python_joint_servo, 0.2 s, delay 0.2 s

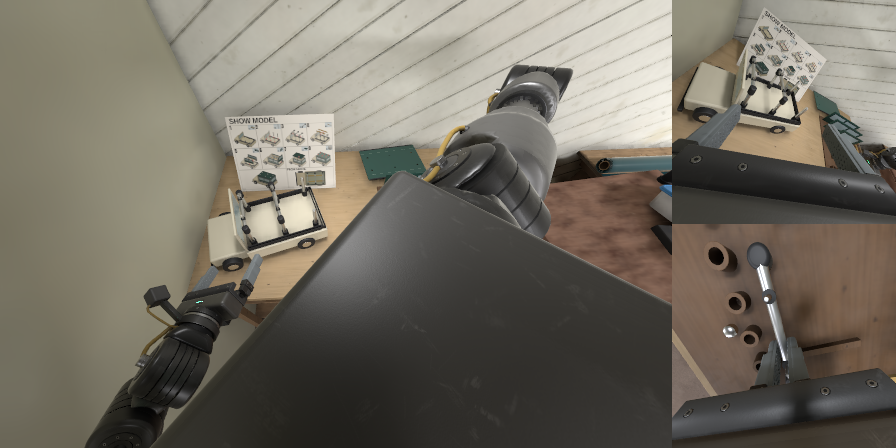R joints 33 87 -133 98 10 -10 -131, 36 -613 31, 0 0 -100, 66 -75 0, 11. L joints 21 19 -57 134 -21 -57 -114, 386 -69 317, 52 -77 -38, -68 -64 36, 110. Torso joints 928. Base. Head -52 57. Camera 93 -55 790, 33 -42 -84, -79 -62 0
right.servo_j([0.576, 1.520, -2.314, 1.710, 0.169, -0.177, -2.293])
right.gripper.move(0.011)
left.servo_j([0.365, 0.333, -1.000, 2.336, -0.365, -0.998, -1.984])
left.gripper.move(0.110)
torso.move(0.928)
base.move(0.000, 0.000, 0.000)
head.move(-0.908, 1.003)

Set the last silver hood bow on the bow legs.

right.servo_j([0.609, 1.614, -2.275, 1.798, 0.098, -0.189, -2.344])
right.gripper.move(0.000)
left.servo_j([0.363, 0.335, -0.999, 2.339, -0.363, -0.998, -1.986])
head.move(-0.906, 1.002)
